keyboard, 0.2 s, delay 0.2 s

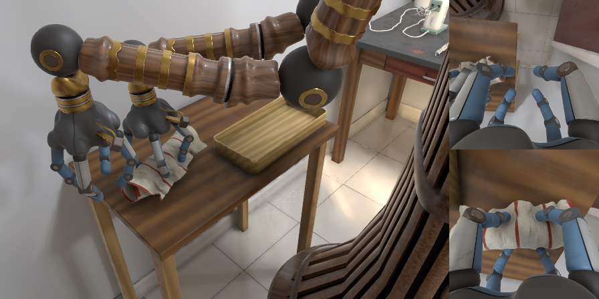R -187 615 763, 9 100 -4, -97 8 -24, 82, tips 0 -51 179, 49 -5 178, -4 51 179, -52 6 179. L -274 514 580, 0 100 0, 6 0 -100, 60, tips 0 40 179, 39 0 179, 0 -40 179, -40 0 179. Base. Camera 679, -2 61 79, 100 4 0

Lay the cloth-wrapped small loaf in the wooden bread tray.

R> a1 r3 w1 i4 e1 j6 x15
